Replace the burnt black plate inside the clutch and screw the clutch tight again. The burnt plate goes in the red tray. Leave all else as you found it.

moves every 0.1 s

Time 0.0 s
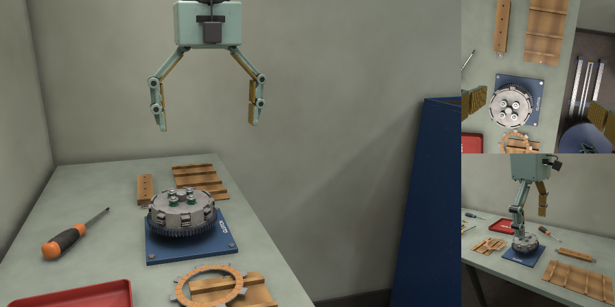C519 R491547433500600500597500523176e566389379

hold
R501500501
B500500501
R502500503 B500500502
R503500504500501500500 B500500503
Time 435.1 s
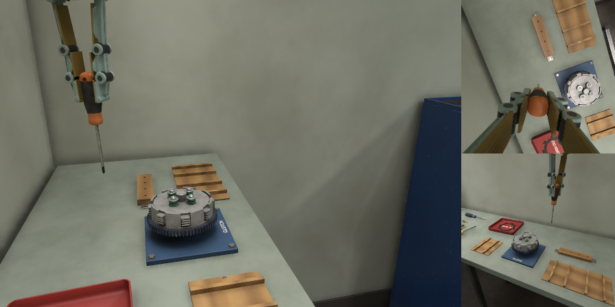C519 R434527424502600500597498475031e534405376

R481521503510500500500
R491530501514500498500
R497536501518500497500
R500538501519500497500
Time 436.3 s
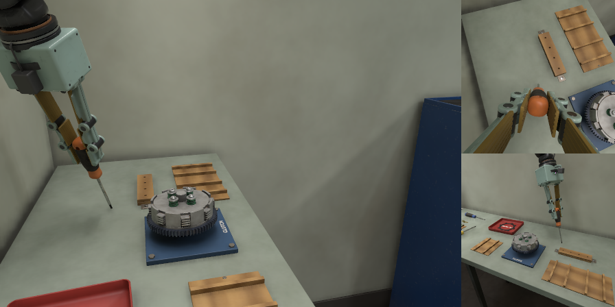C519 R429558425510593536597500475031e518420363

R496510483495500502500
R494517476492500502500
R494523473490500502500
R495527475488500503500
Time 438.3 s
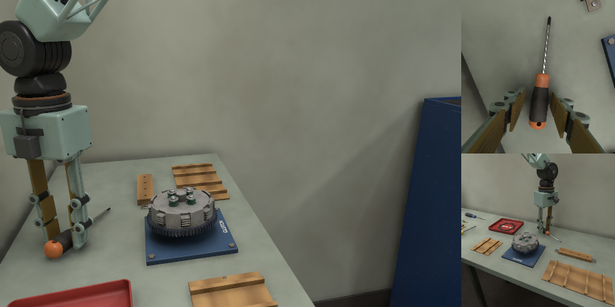C519 R423591403500600500597500475050e511435371

hold
hold
hold
R500495500
R500488500
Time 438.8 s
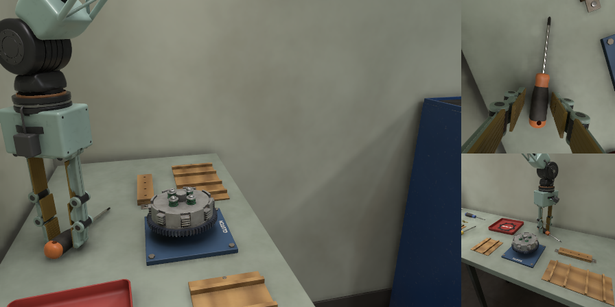C519 R423589403500600500597500475050e512434371

R500476500
R501467500
R505459498
R510457497
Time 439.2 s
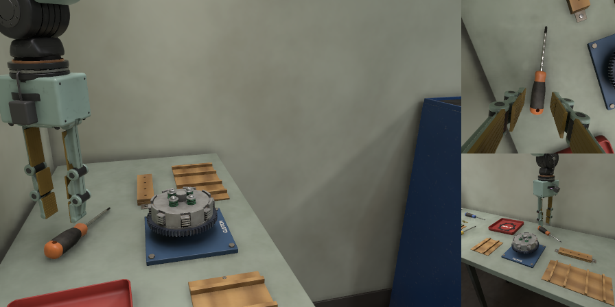C519 R424574402499600500597501475050e516426369

R519460496
R527464495499500499540
R533464493499500499540
R537464491500500499540
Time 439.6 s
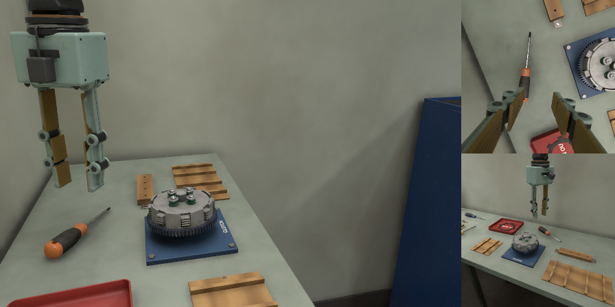C519 R436558400498600500597502475061e527409366

R539464491500500498540
R539465492499500498540
R534469493499500498540
R529473494499500498540
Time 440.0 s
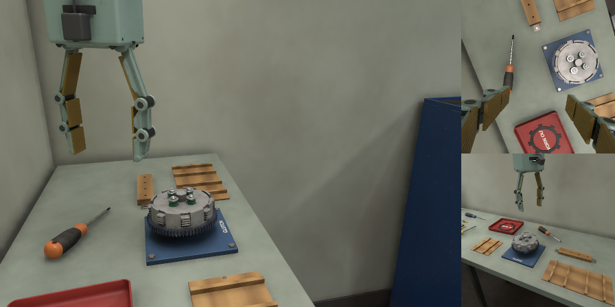C519 R452544396497600501597503475115e542392362

R520482496499500497540
R512490498499500497540
R504496499499500498540
R501499499
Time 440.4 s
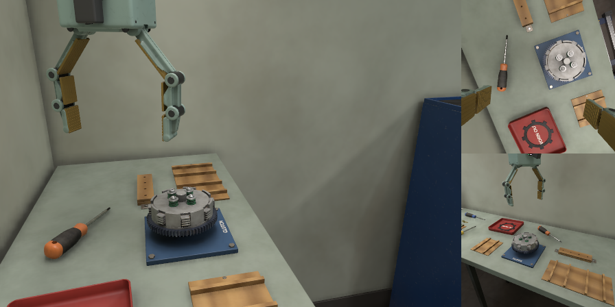C519 R456540395499600500597501475165e547386361

hold
R500501500500500499500
hold
hold
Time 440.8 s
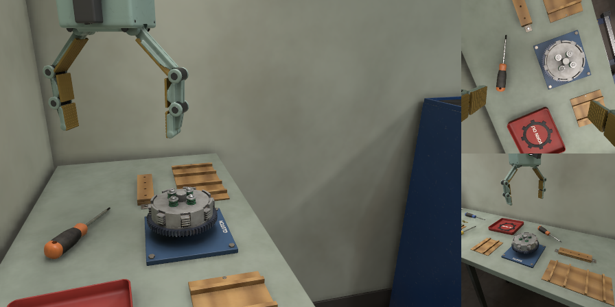C519 R456540395500600500597500475176e547387361

hold
hold
hold
hold
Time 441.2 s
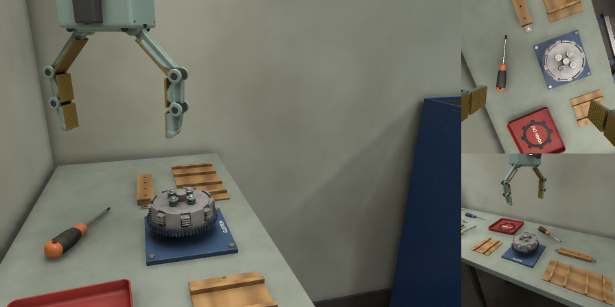C519 R456540395500600500597500475176e547387361

hold
hold
hold
hold
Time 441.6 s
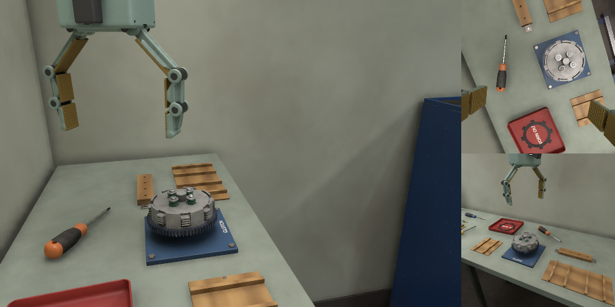C519 R456540395500600500597500475176e547387361

done
